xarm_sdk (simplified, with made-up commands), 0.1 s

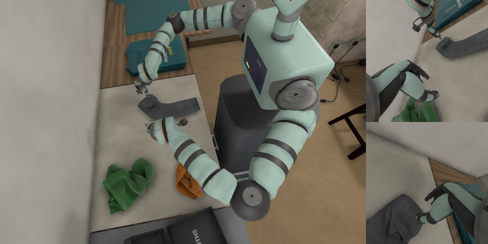R 554 -152 890, -9 11 -99, 64 -76 -14, 23, tips 13 14 104, 13 64 105, 5 37 63. L 507 134 961, 0 0 -100, -64 77 0, 22, tips 13 -15 104, 13 -64 105, 6 -36 62. Base. Camera 425 501 1648, -4 -51 -86, -98 17 -5
right.set_servo_cartesian([554.3, -152.4, 889.7, -171.9, 0.2, 40.0])
right.set_gripper_position(247)
right.move_thumb(12.7, 14.3, 104.3)
right.move_index(12.9, 64.1, 105.1)
right.move_middle(5.3, 36.7, 62.7)
left.set_servo_cartesian([506.6, 133.5, 961.2, -179.7, -0.1, -140.1])
left.set_gripper_position(236)
left.move_thumb(13.0, -15.0, 104.0)
left.move_index(12.8, -63.7, 105.1)
left.move_middle(5.6, -36.3, 62.2)
base.move(0.0, 0.0, 0.0)

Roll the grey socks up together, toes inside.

right.set_servo_cartesian([555.0, -150.5, 873.2, -171.9, 0.2, 39.9])
right.set_gripper_position(251)
right.move_thumb(12.8, 14.1, 104.3)
right.move_index(12.9, 64.2, 105.1)
right.move_middle(5.3, 36.8, 62.3)
left.set_servo_cartesian([506.7, 133.8, 961.1, -179.7, -0.1, -140.1])
left.set_gripper_position(234)
left.move_thumb(13.2, -15.0, 104.1)
left.move_index(13.0, -63.7, 105.0)
left.move_middle(4.8, -36.2, 61.7)
base.move(-0.1, 0.1, 0.0)
